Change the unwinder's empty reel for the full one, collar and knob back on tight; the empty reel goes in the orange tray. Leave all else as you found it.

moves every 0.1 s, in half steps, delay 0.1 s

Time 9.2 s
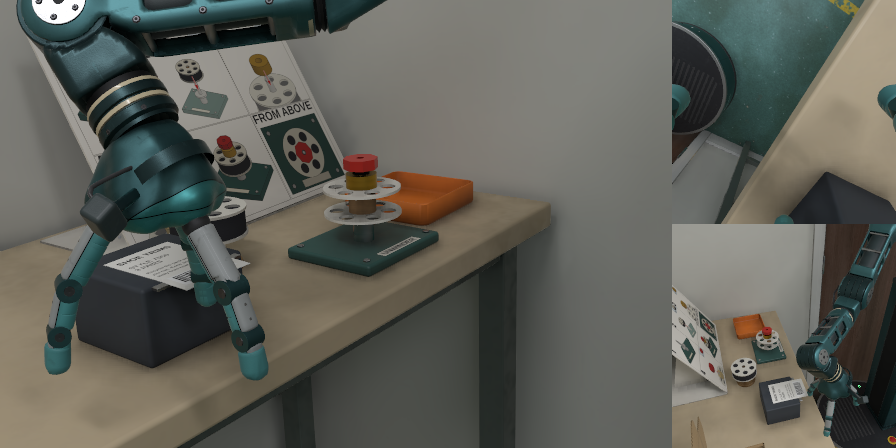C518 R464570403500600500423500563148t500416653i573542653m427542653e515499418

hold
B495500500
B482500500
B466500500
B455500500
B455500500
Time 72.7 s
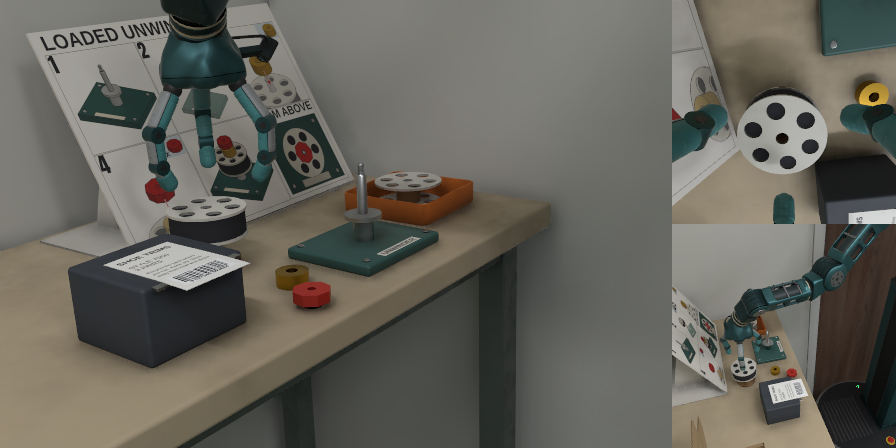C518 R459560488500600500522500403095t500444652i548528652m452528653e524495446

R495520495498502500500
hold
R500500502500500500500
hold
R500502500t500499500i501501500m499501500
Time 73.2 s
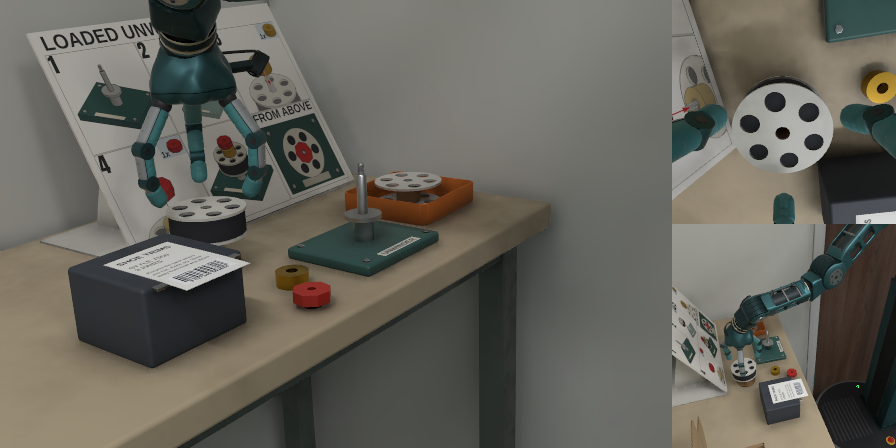C518 R459563487500600500522499402095t500444652i548528652m452528653e523494447

R500510502
R503520504
R503528504
R500534502
R498532500
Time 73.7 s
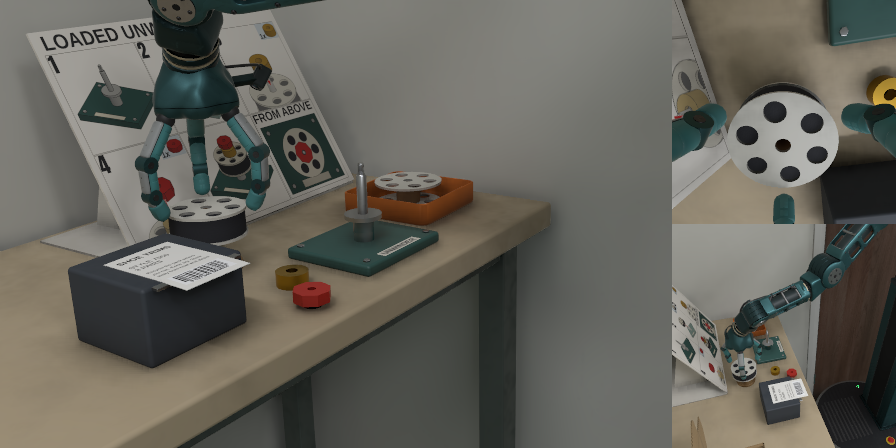C518 R459569488500600499522499402097t500443652i549528652m451528653e521492448

R500524500
R500512500502500502500
hold
hold
hold
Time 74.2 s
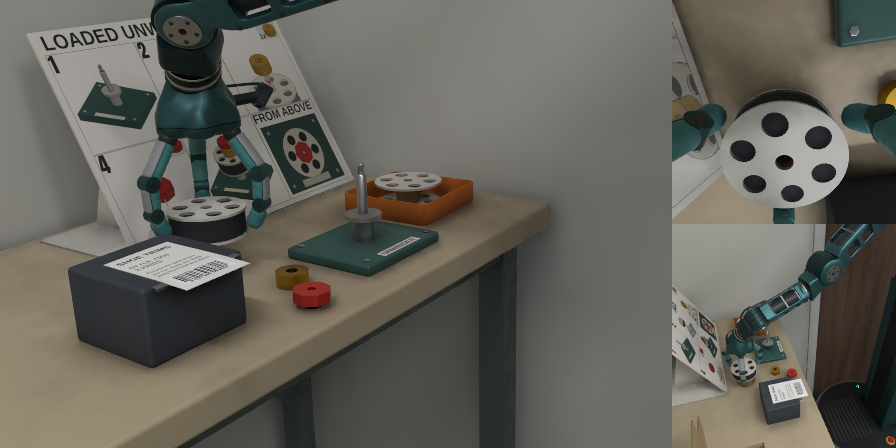C518 R459572488500600500522500402097t500443652i549528652m451528653e520490448

Rt500503500i498499500m502499500
Rt500509500i493496500m507496500
Rt500512500i490494500m510494500
Rt500512500i490494500m510494500
R500500500t500501500i498499500m501499500
Rt500506499i491495498m509495498
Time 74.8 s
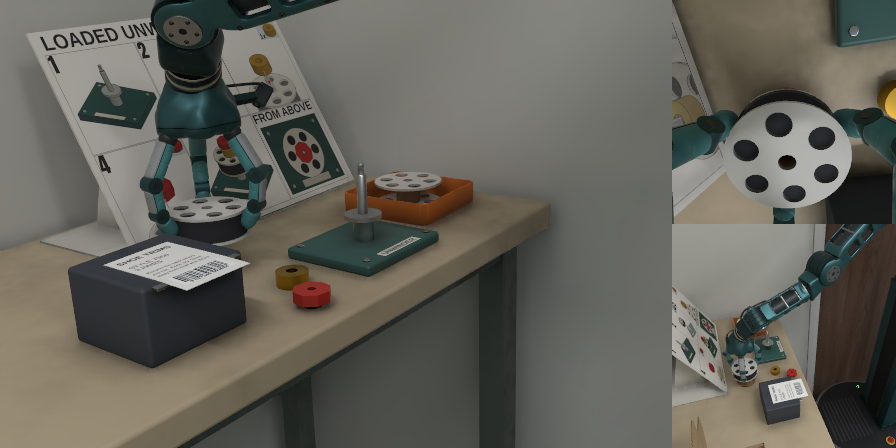C518 R459572488500600500522500402079t500454653i542524653m458524653e520490448

Rt500513497i482490496m517490496
Rt500517496i478488494m522488494
R500496500i479488495
R500482500
R500466500t500514497m520489495
R500446500
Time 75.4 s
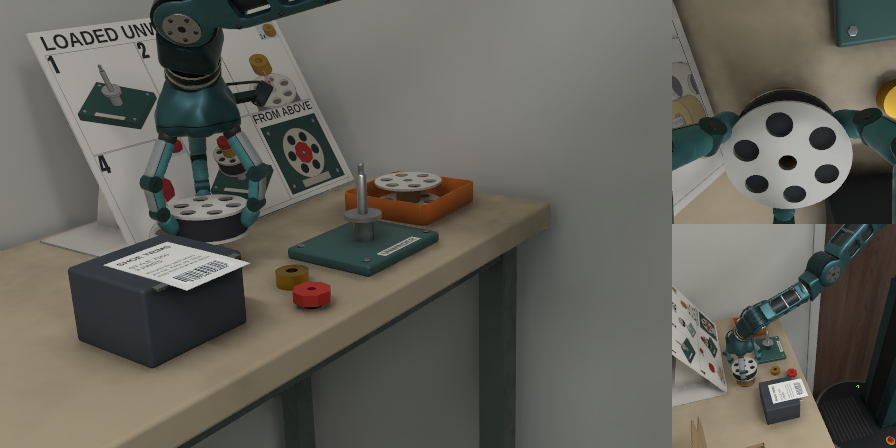C518 R459570488500600500522500402075t500455652i541524652m460523652e522492447

R505432503
R529432523
R555442544498500498500
R573452561
R580458568
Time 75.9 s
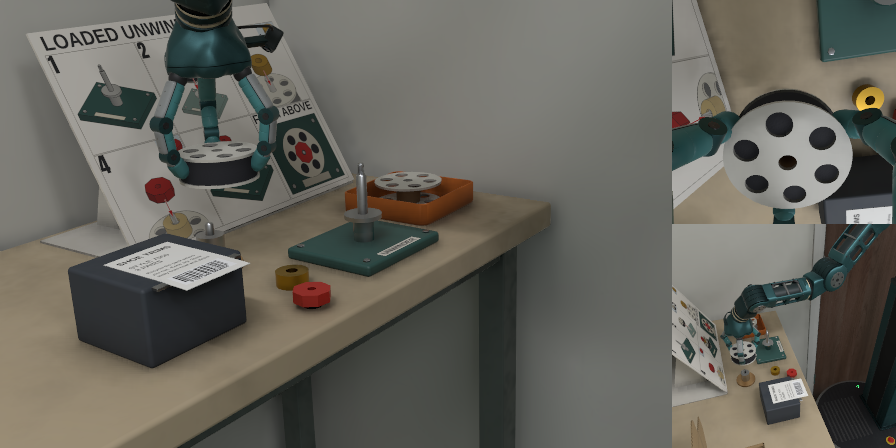C518 R466554494500600500522500402075t500455652i541524652m460523652e531500449

R580466566500498500500
R570470558
R551476543
R534484528500500498500
R517492513
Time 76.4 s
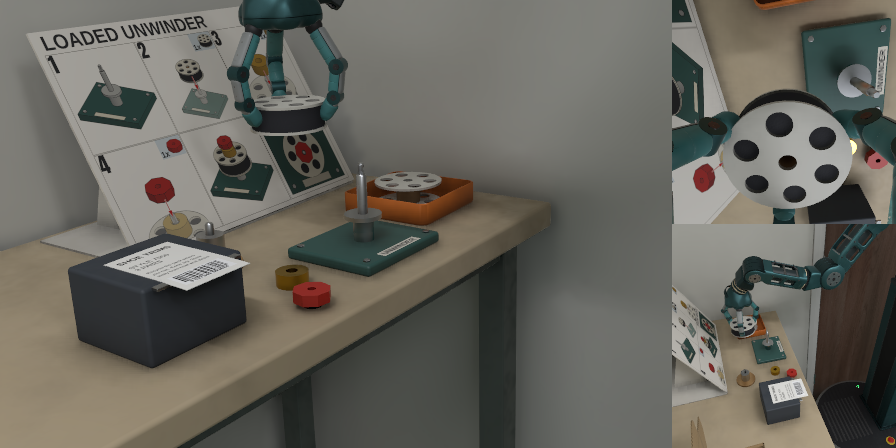C518 R484546509500600500523500403075t500455652i541524652m460523652e540504455

hold
hold
hold
R500498500 B496500500
B484500500
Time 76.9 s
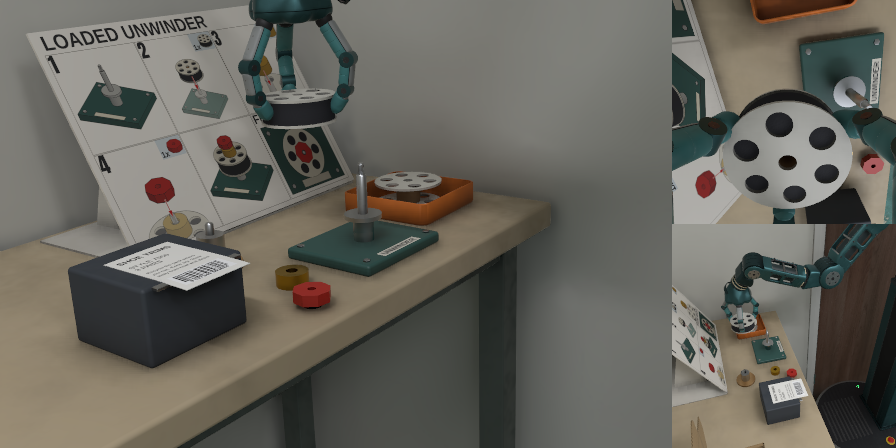C518 R485546510500600500523499403075t500455652i541524652m460523652e540504455

B468500500
B456500500
B453500500
B460500500
B474500500
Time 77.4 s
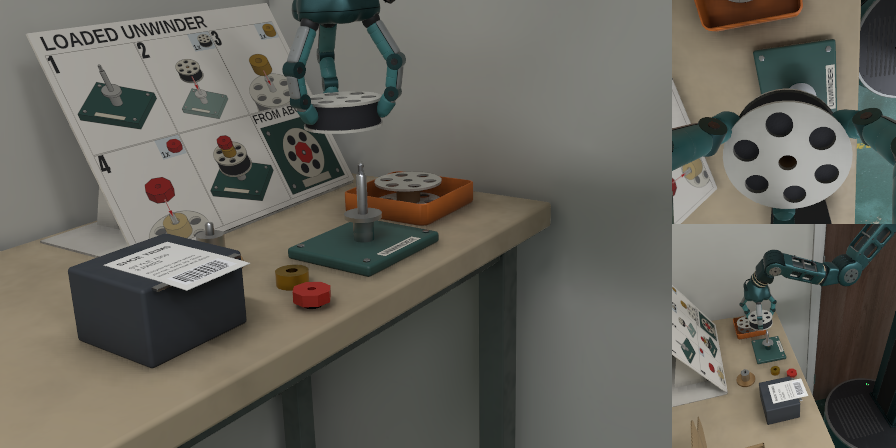C518 R502545496500600500523500403075t500455652i541524652m460523652e556504442

hold
Rm520490495
Rm520490495
Rm520490495
Rm520490495
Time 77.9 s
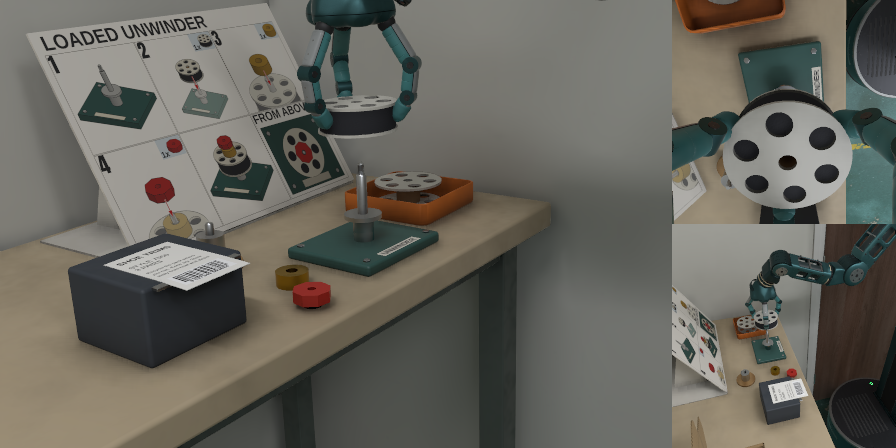C518 R502546497501600499523499403075t500455652i541524652m460523652e558504440

Rm520490495
Rm521490495
Rm521490495
Rm521490495
Rm521490495
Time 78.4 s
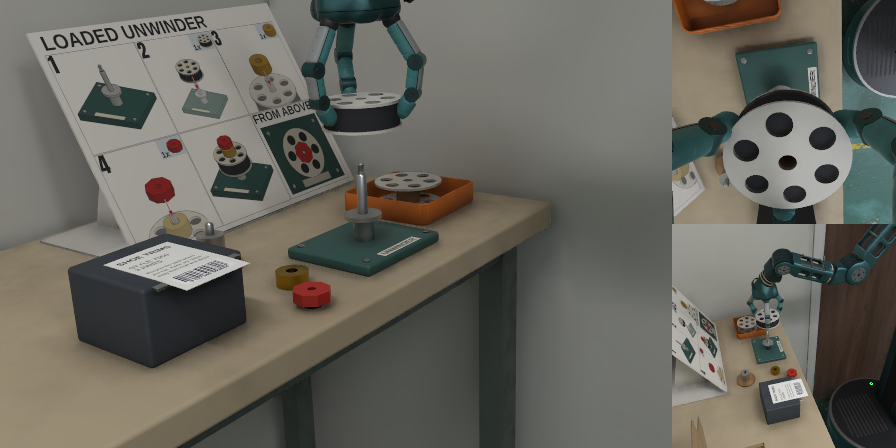C518 R503546496500600500523499403075t500455652i541524652m460523652e558504440

Rm521490495
R504508497m521490495
R502526500m521490495
R500538500m521490495
R498538502m521490495
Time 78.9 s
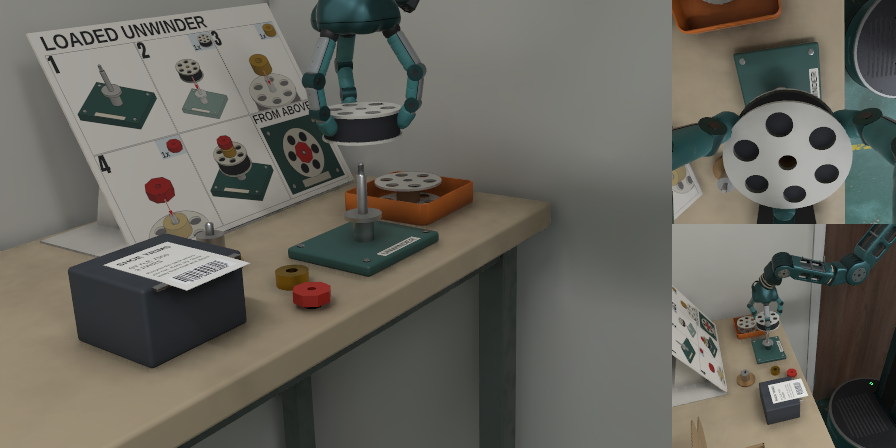C518 R503550496500600500523499403075t500455652i541524652m460523652e559505440

R498524500m521490495
Rm521490495
R502500498m521490495
Rm521491495
Rm521491495
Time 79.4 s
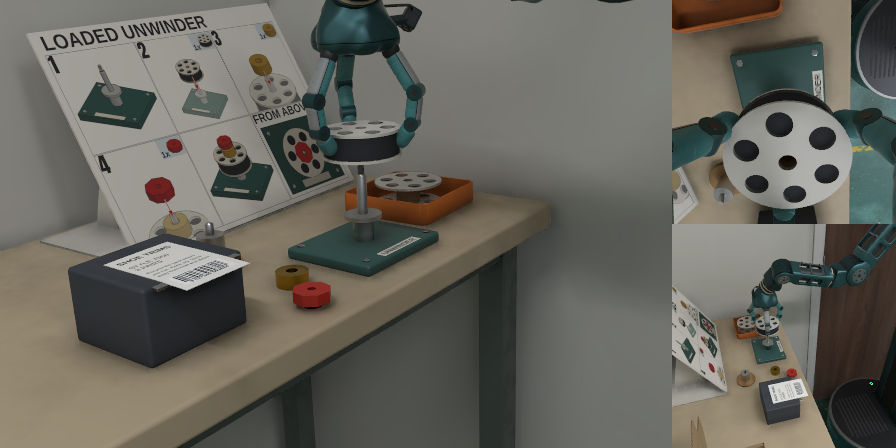C518 R503554496500600500523500403075t500455652i541524652m460523652e559505439

R498506502m521491495
R497512505500500502500m521491495
R499518504m521491495
R500520502m521491495
R500520500m521491495
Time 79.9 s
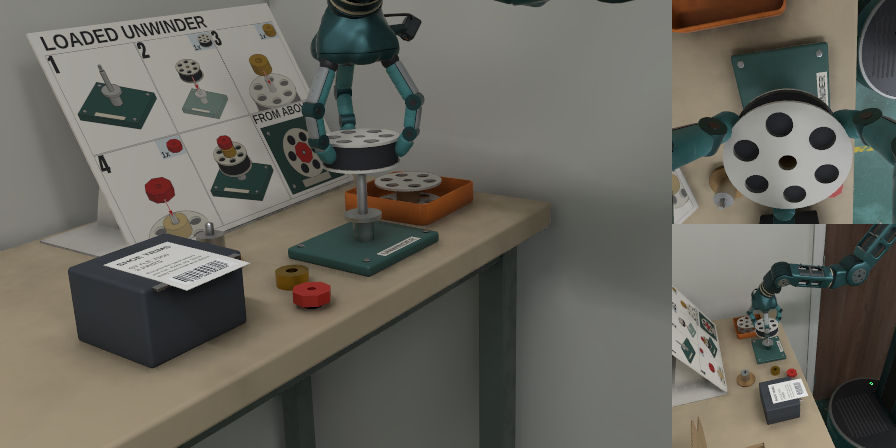C518 R502557496500600500523500403075t500455652i541524652m460523652e559505440

R500520500m521491495
R500526500m521491495
R500530500m521491495
R500534500m521491495
R502534500m521491495
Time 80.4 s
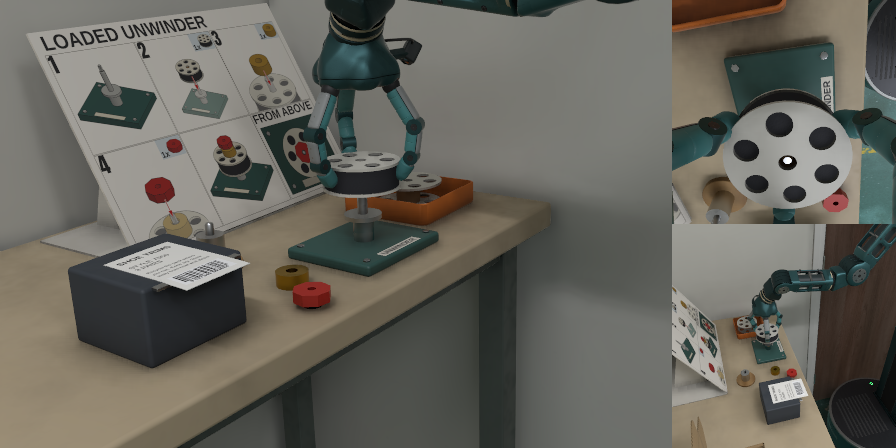C518 R502565496500600500523500403075t500455652i541524652m460523652e559505439

R502532500m521491495
R500528500m521491495
R500518500m521491495
Rm521491495
Rm521491495
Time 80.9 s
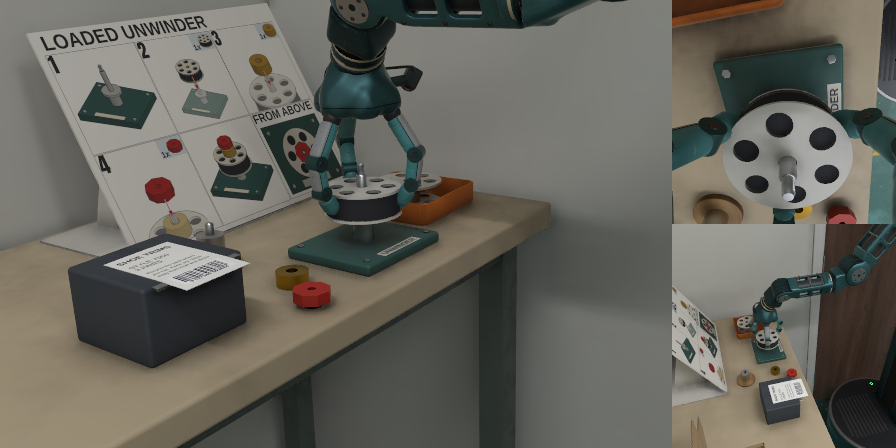C518 R502571496500600500523500403075t500455652i541524652m460523652e559505440

Rm521491495
Rt500512498i482490496m518493497
Rt500505499i492496499m508497499
Rt500499500i501500500m499500500
Rt500499500
Rt500498500i501501500m499501500
Rt500498500i502501500m498501500
Rt500495500i504502500m496502500
Rt500492500i507504500m493504500
Ri505503500m495503500
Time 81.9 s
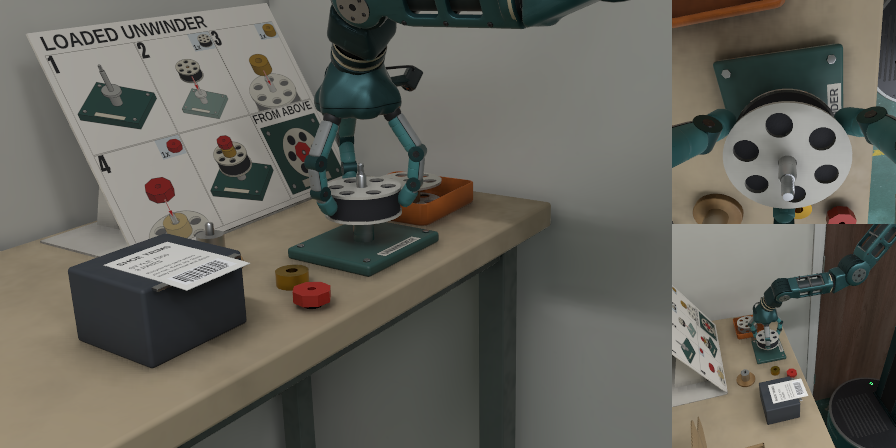C518 R502571496500600500523500403087t500449652i546526652m455526652e559505440

hold
hold
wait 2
R500488500
R500474500
R500458500
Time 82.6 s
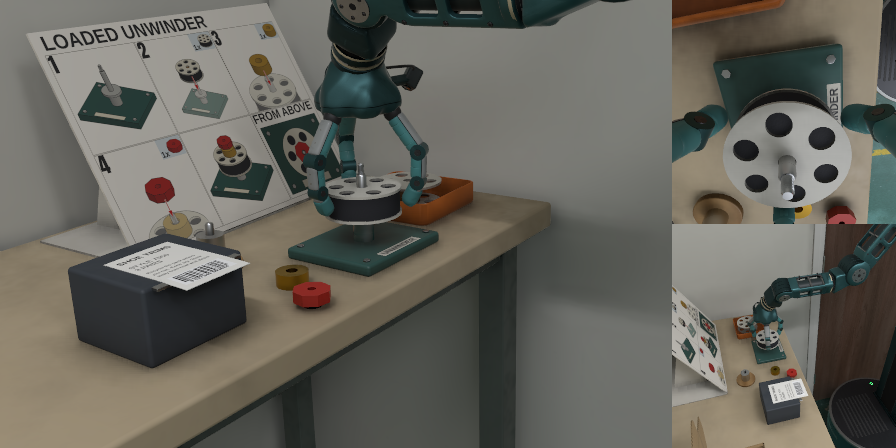C518 R502569496499600500523500403094t500445652i549528652m452528652e559505439

R500446500
R500438500
R498436498500498500500
R479458476500494498500
R457490447500492498500
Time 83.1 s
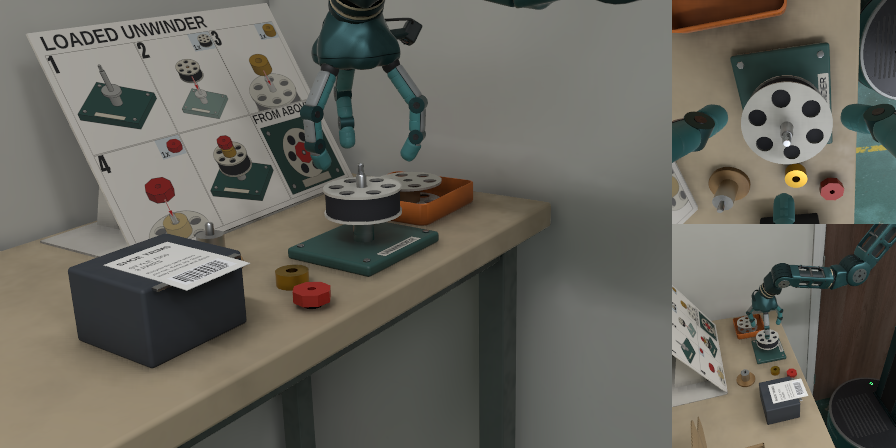C518 R502554496499600500524501403095t500445652i549528652m452528652e558505439

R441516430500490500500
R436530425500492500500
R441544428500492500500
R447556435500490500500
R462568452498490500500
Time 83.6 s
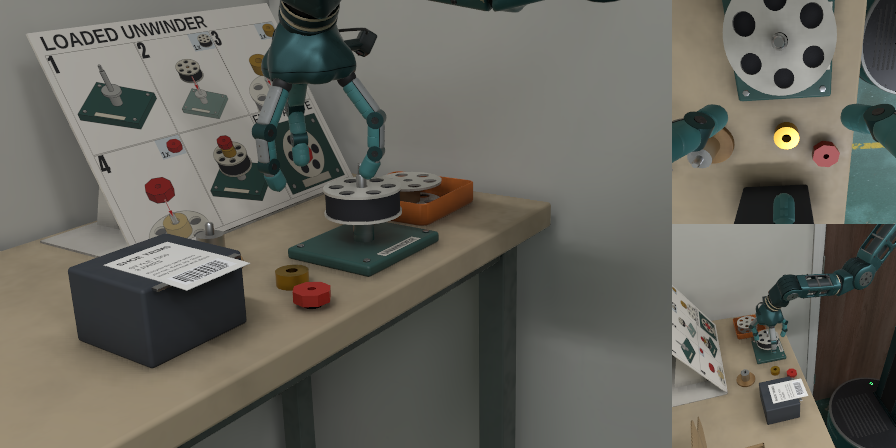C518 R487561477500600500532500405095t500445652i549528652m452528652e552503431

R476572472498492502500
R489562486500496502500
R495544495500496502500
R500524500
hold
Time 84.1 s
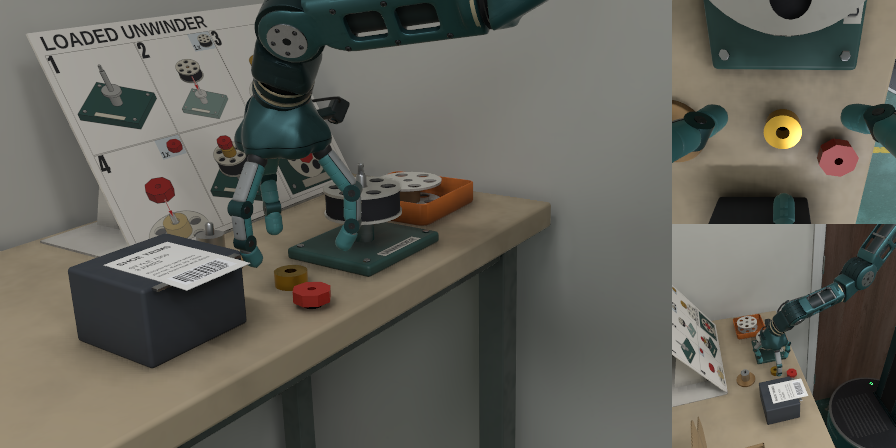C518 R483577471500600500537500407095t500445652i549528652m452528652e548501431

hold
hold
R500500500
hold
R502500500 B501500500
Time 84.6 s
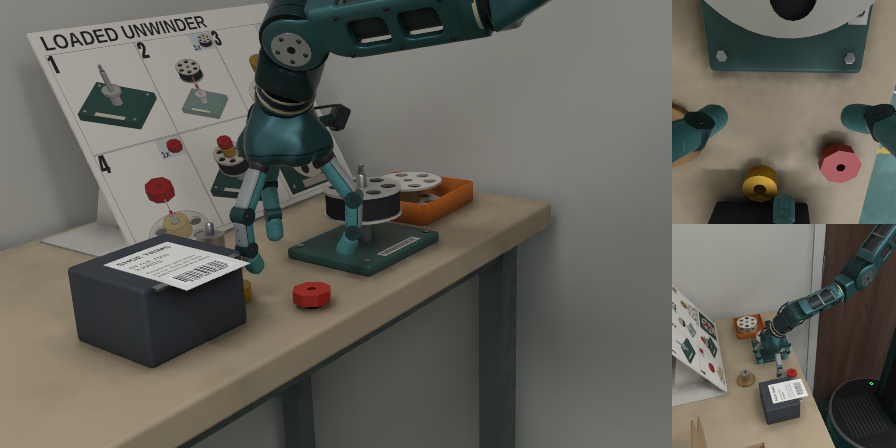C518 R483577472499600500537500407095t500445652i549528652m452528652e548501431

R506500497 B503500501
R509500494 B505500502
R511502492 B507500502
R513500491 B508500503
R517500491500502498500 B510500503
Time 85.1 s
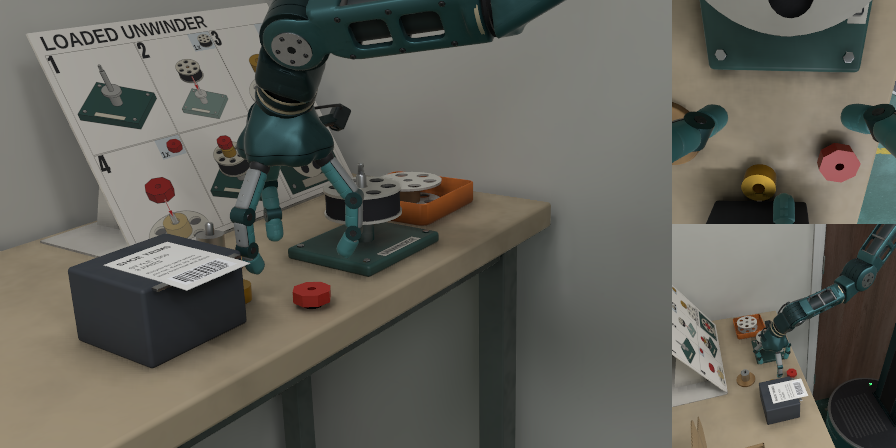C518 R483577471499600500538500407095t500444652i549528652m452528652e549504430

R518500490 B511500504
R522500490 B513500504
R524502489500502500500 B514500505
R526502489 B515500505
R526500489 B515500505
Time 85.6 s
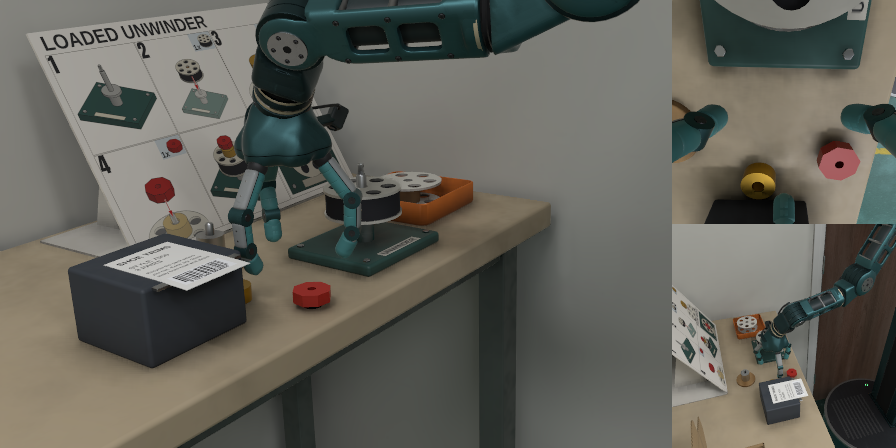C518 R482577471500600500537500407095t500444652i549528652m452528652e550509431

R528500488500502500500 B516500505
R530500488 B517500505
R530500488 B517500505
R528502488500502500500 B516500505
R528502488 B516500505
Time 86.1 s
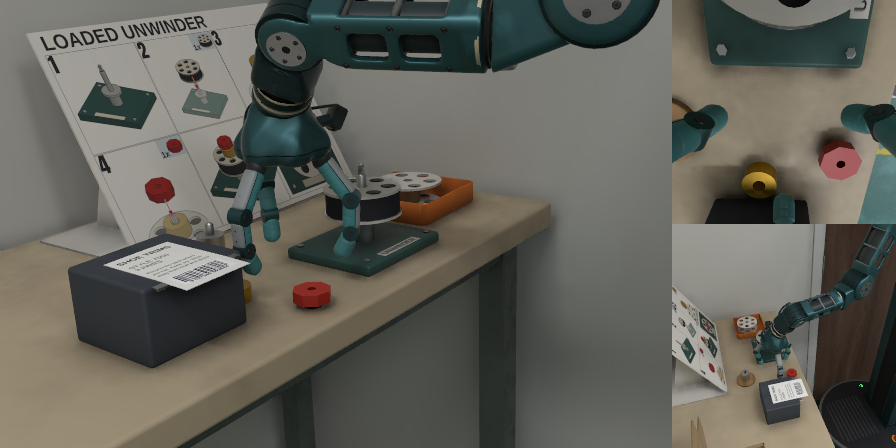C518 R482577471499600500538500408095t500445652i549528652m452528652e551514432

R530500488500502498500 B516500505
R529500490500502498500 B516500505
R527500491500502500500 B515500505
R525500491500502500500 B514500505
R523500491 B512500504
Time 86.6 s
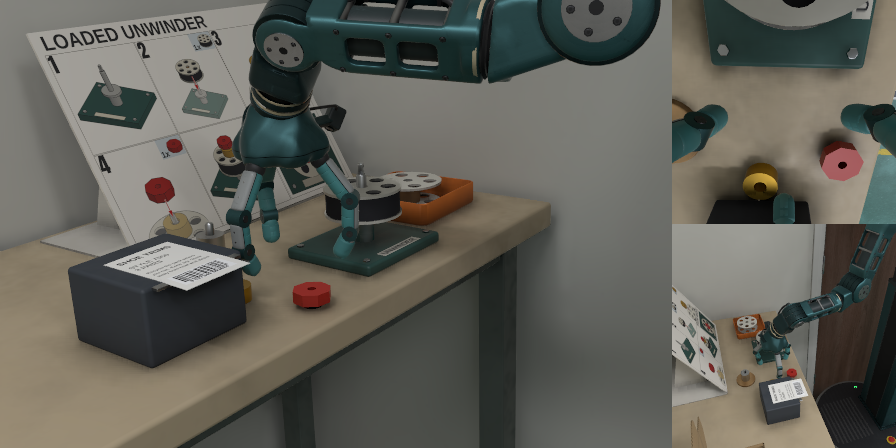C518 R482577471500600500538500407095t500445652i549528652m452528652e551517433

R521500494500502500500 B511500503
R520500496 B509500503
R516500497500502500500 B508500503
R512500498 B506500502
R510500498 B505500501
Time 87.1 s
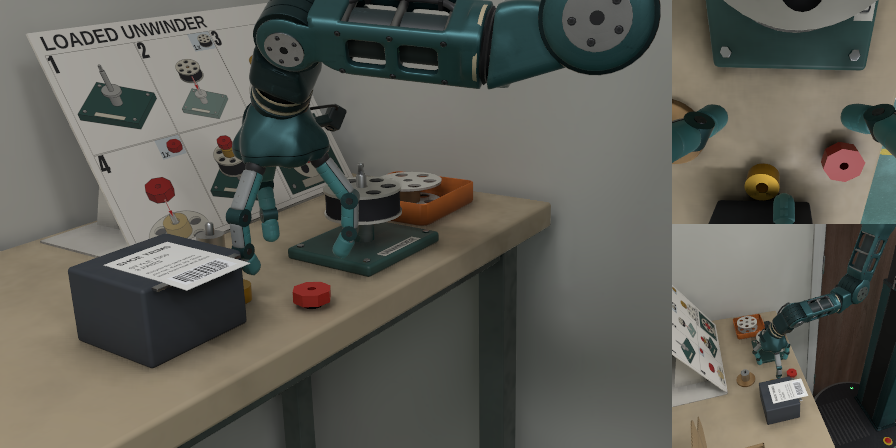C518 R482577472499600500538500407095t500445652i549528652m452528652e551518434

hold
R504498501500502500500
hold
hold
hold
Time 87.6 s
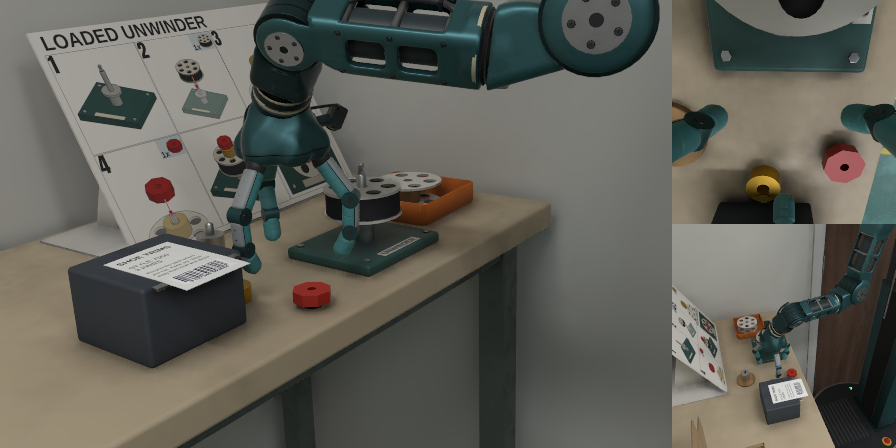C518 R482577472500600500537500407095t500445652i549528652m452528652e552519434

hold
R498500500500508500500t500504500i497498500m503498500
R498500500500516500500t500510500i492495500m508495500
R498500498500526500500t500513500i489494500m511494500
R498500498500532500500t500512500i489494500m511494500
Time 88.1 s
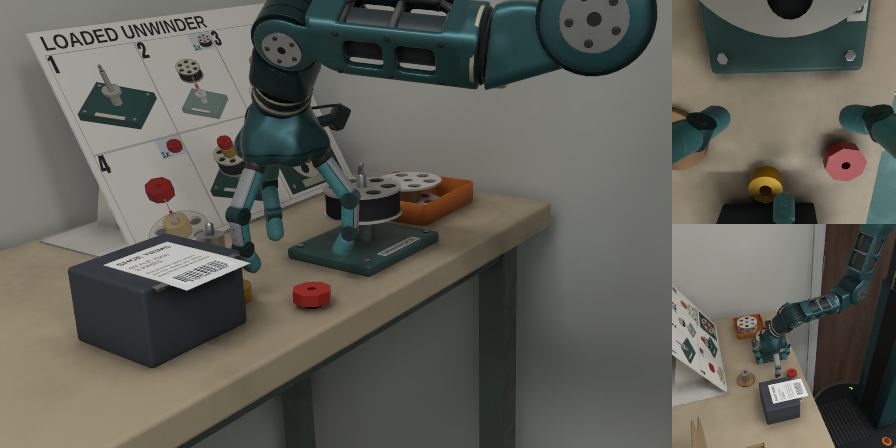C518 R482577472499600500526500403079t500453652i542524652m458524652e550518435

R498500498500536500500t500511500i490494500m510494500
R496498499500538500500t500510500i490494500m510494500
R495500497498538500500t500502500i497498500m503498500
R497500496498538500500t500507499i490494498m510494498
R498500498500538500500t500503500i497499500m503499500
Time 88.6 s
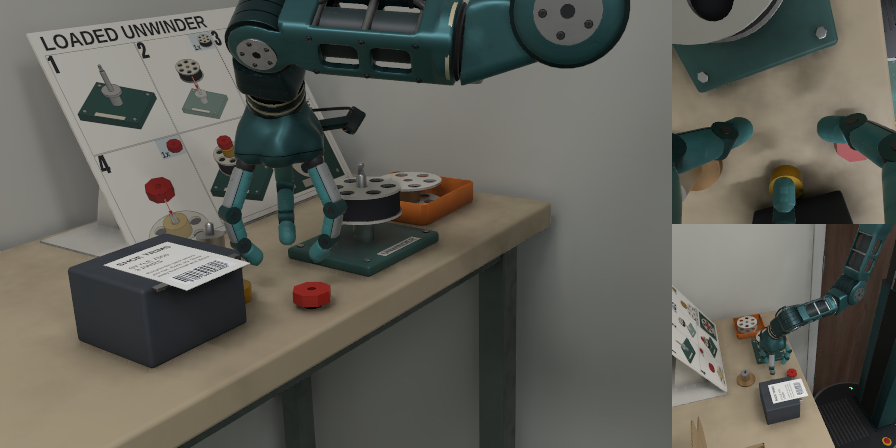C518 R481577471499600500495500400056t500464652i532518652m469518652e544516436

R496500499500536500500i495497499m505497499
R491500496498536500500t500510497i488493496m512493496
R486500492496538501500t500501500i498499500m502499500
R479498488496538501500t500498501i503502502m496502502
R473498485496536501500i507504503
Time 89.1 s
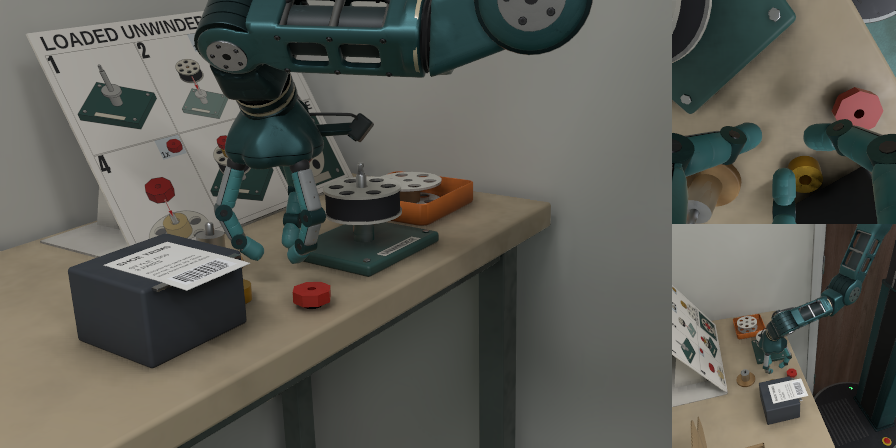C518 R479577470498600499461498408036t500472651i522513650m479512650e536512437

R463500479494534501500
R459500475492530502500m498501500
R464498481493522503500
R473498487494514503500
R486500492498508500500
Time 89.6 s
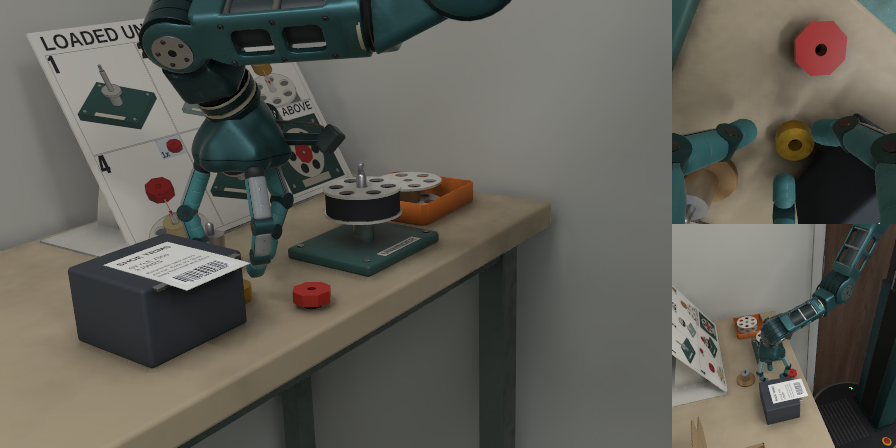C518 R470577465495600494439492421048t500468652i528516652m472516652e524505439

hold
hold
hold
R500514500
R502530500498498500500
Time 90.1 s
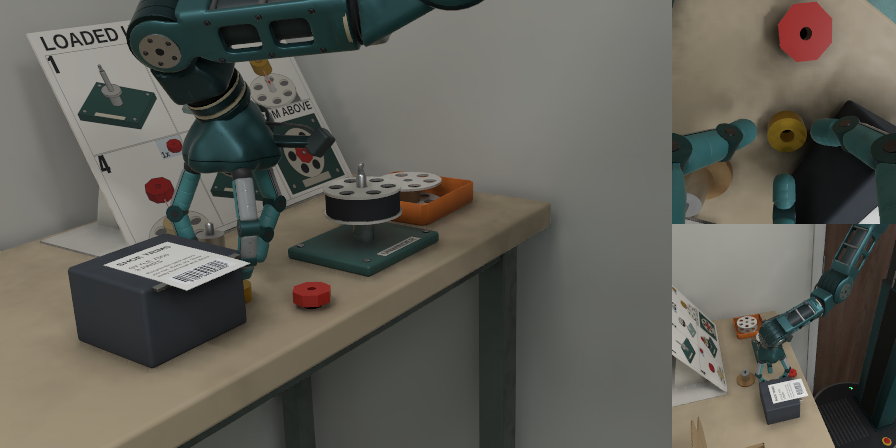C518 R469578464495600494437492423048t500468652i528516653m472516652e523504439

R500534500
R500530500
R500518500
hold
hold
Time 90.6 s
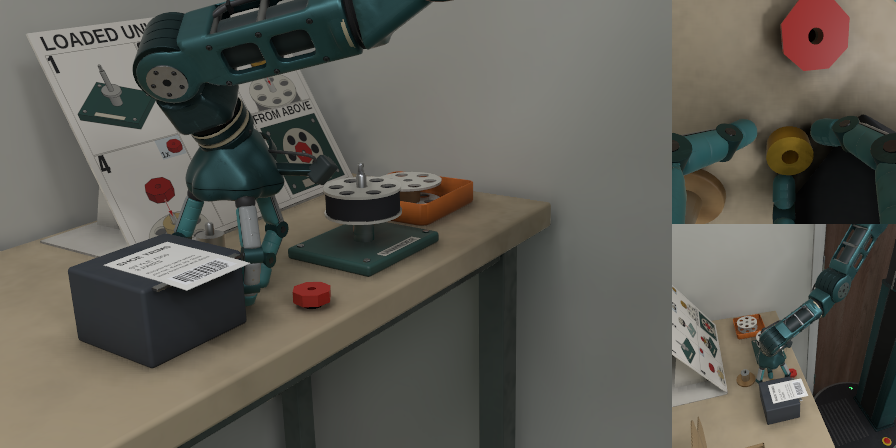C518 R469584464495600493437492423048t500468652i528516653m472516652e521503440

Rt500502500i497499500m502499500
Rt500508500i493496500m507496500
Rt500512500i489494500m510494500
Rt500512500i490494500m510494500
Rt500501499i497498498m503498498
Rt500501498i493496496m507496496
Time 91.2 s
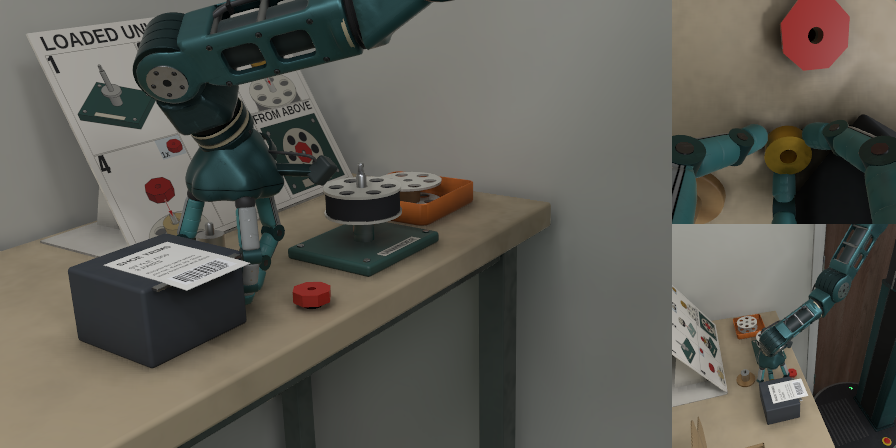C518 R469584464495600493437492422030t500479653i521512654m478513654e521503440

Rt500506495i487493492m513492492
Rt500509495i485492492m515491492
R500496500t500508496m514492493
R500482500
R500464500t500507497
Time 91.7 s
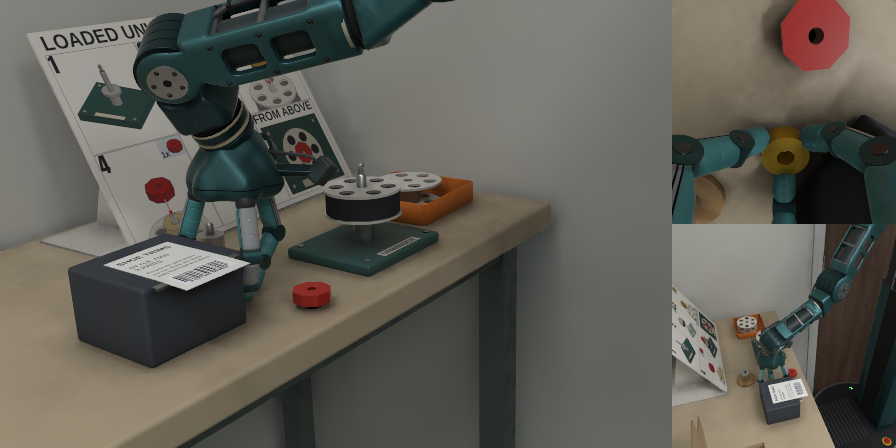C518 R469584464495600493437492422029t500479650i519511651m479512651e522503439

R500438500502498500500
R501418504
R501410526504496497500
R504416554504494497500
R506434582504494497500
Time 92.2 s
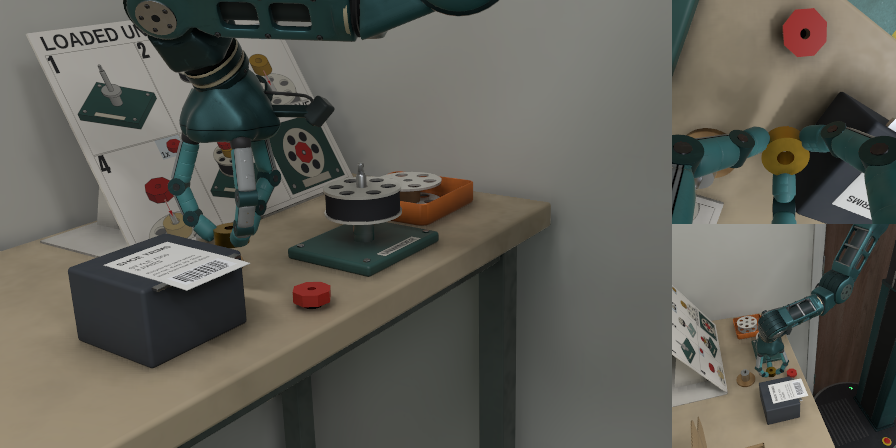C518 R469565467496600495439494421029t500479650i519511651m479512651e524505440

R507454600503494495500
R507462609504494497500
R509462606504494497500
R509464598504496497500
R507468586504496499500
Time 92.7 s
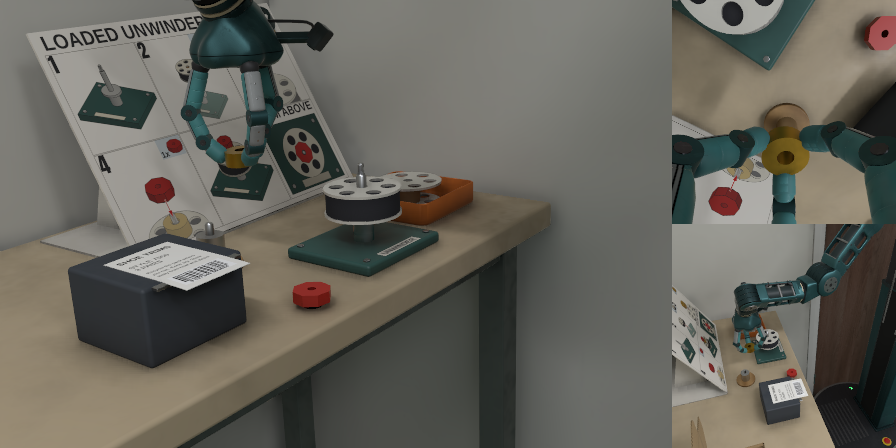C518 R471553494499600498444497417029t500479650i519511651m479512651e520498454

R505476566504496499500
R503482544
R502490522
hold
hold
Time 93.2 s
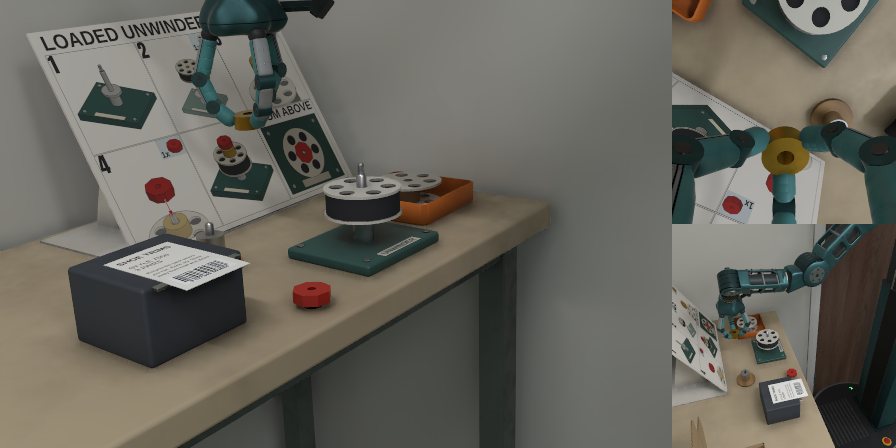C518 R471548507500600499445499416029t500479650i519511651m479512651e519494459

hold
hold
B499500500
B491500498
B477500493
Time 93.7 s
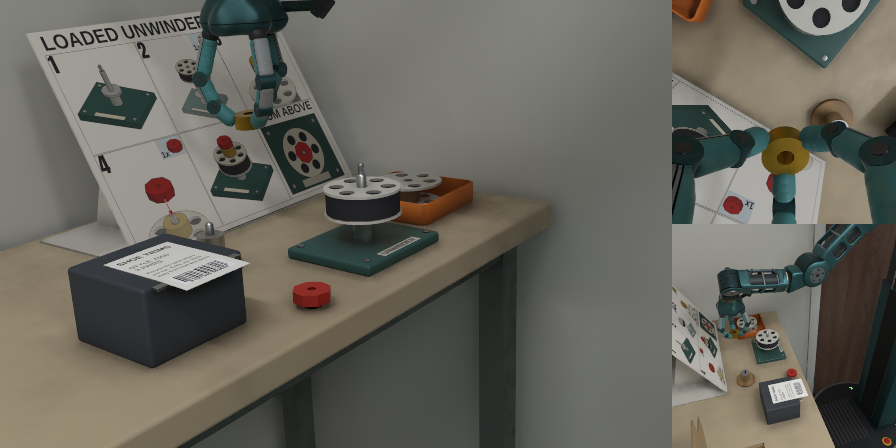C518 R471548507500600499445499416029t500479650i519511651m479512651e520494459

B461500488
B451501485
R511490492 B447501484
B450501485
B460500489
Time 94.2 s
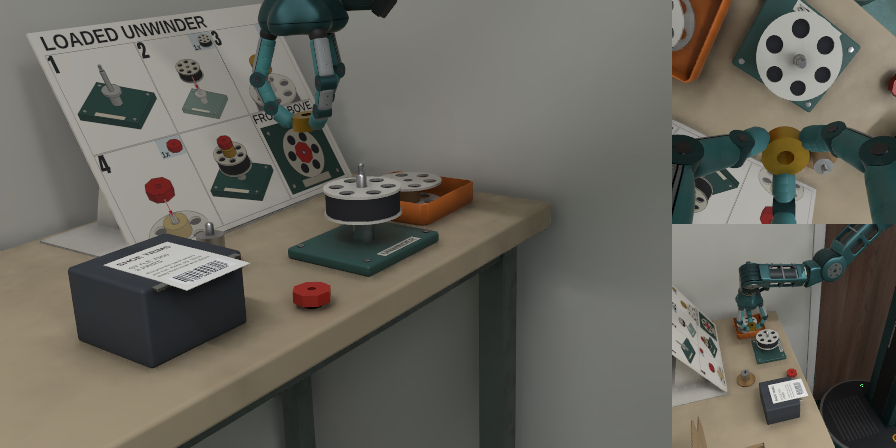C518 R495547498499600500441499419029t500479650i519511651m479512651e541494448

B476500493
hold
hold
hold
Rt500506498i486493494m515491493
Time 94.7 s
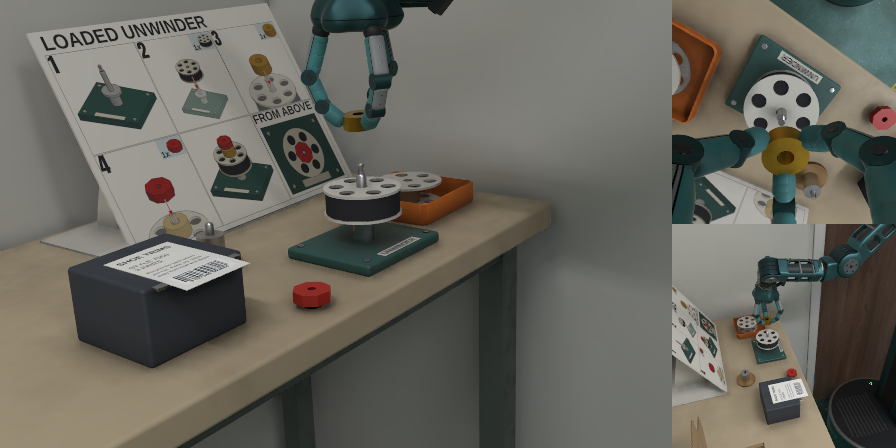C518 R502548496499600500440499420029t500479650i519511651m479512651e547494445

hold
hold
Ri486493493
Rt500507497i486493493
Ri486493493
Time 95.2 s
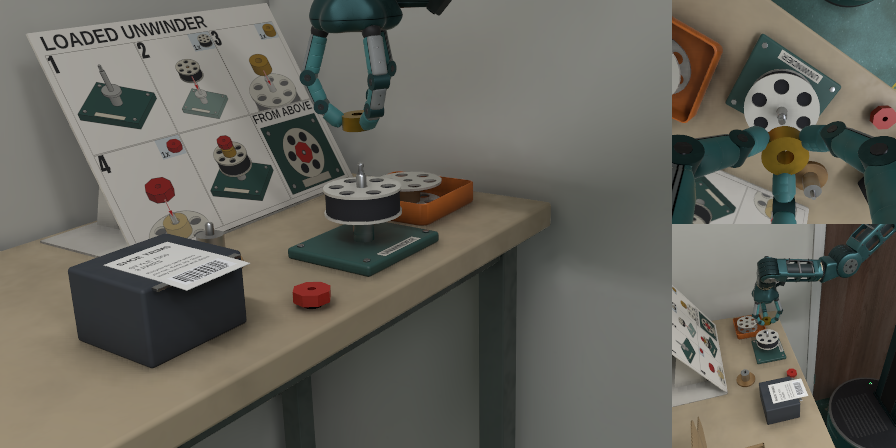C518 R503548495499600500440499420029t500478651i519511651m479512651e547494445

Ri486493493
Ri486493493
R504510497i486493493
R502526500i486493493
R502536502i486493493
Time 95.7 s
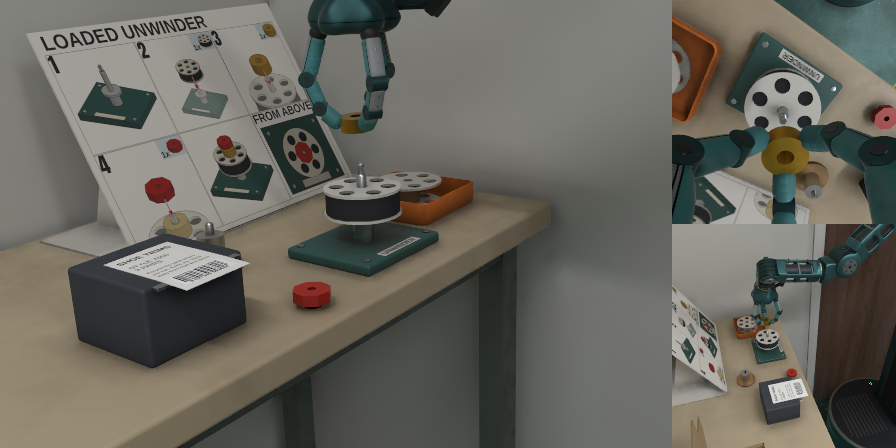C518 R503551495499600500440499420029t500478651i519511651m479512651e547494445

R500536502
R500524500
R500508500
hold
hold
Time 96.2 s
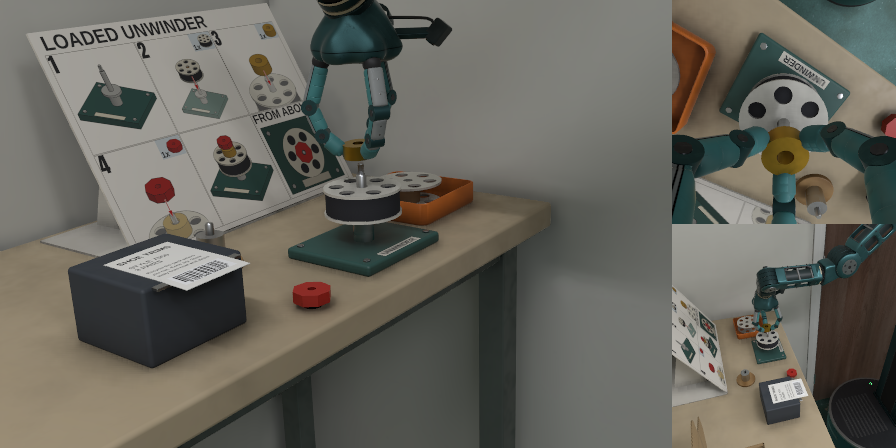C518 R503556496500600499440499420029t500478651i519511651m479512651e547494445

R502502502494500503500
R505506503491500506500
R505512503493500505500
R504520501496500503500
R502524500
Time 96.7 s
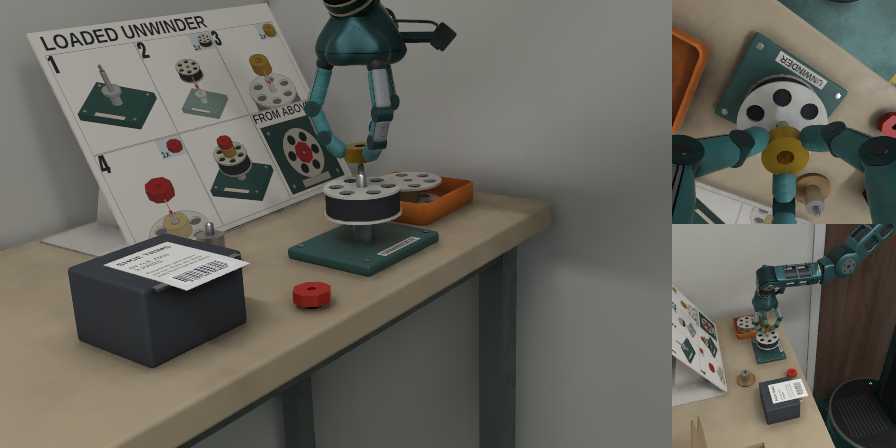C518 R503558496496600495440494420029t500478651i519511651m479512651e548494446

R500524500
R498524500
R500524500i487493494
R502516500
hold
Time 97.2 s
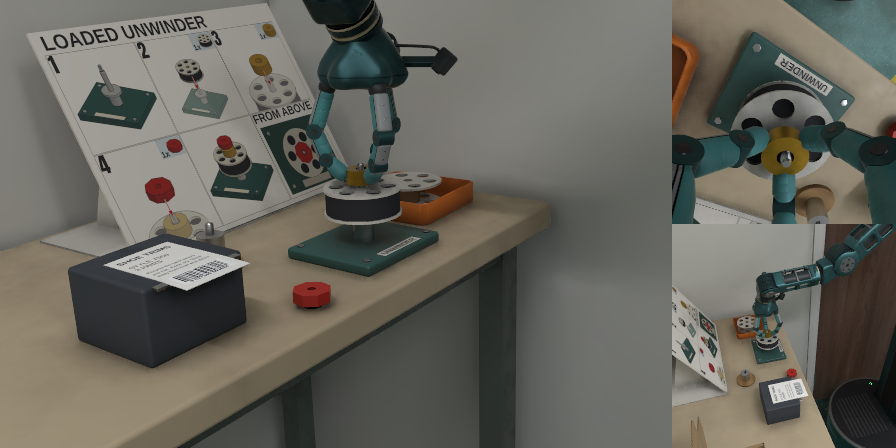C518 R503565496496600495440493420029t500478650i519511651m479512651e547493447

Ri486493493
Ri486493493
Rt500505498i490495495m511493494
Rt500502500i496498499m504498499
Rt500499500i501500500m499500500
Rt500499500i501501500
Rt500498500i502501500m499501500
